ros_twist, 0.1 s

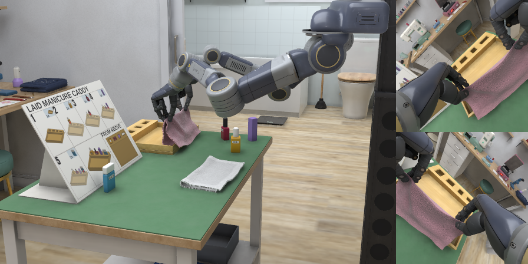R 643 -137 118, 1 4 -100, 98 22 2, 1, tips 15 32 125, 23 47 125, 7 48 126, -10 43 56, -22 42 51. L 640 31 117, 1 -4 -100, -98 18 -2, 1, tips 15 -31 124, 25 -47 125, 5 -46 125, -10 -43 56, -22 -42 51. Base. Camera -38 1672 556, 31 -91 -27, -95 -32 -1

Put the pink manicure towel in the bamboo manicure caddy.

right_twist: {linear: {x: 0.106, y: 0.001, z: -0.077}, angular: {x: 0.03, y: -0.11, z: 0.01}}
right_gripper: {position: 0.000}
right_thumb: {thumb_x: 0.000, thumb_y: 0.000, thumb_z: 0.000}
right_index: {index_x: 0.000, index_y: 0.000, index_z: 0.000}
right_middle: {middle_x: 0.000, middle_y: 0.000, middle_z: 0.000}
right_ring: {ring_x: 0.000, ring_y: 0.000, ring_z: 0.000}
right_little: {little_x: 0.000, little_y: 0.000, little_z: 0.000}
left_twist: {linear: {x: 0.107, y: -0.001, z: -0.076}, angular: {x: -0.09, y: -0.08, z: 0.01}}
left_gripper: {position: 0.000}
left_thumb: {thumb_x: 0.000, thumb_y: 0.000, thumb_z: 0.000}
left_index: {index_x: 0.000, index_y: 0.000, index_z: 0.000}
left_middle: {middle_x: 0.000, middle_y: 0.000, middle_z: 0.000}
left_ring: {ring_x: 0.000, ring_y: 0.000, ring_z: 0.000}
left_little: {little_x: 0.000, little_y: 0.000, little_z: 0.000}
cmd_vel: {linear: {x: 0.000, y: 0.000}, angular: {z: 0.00}}
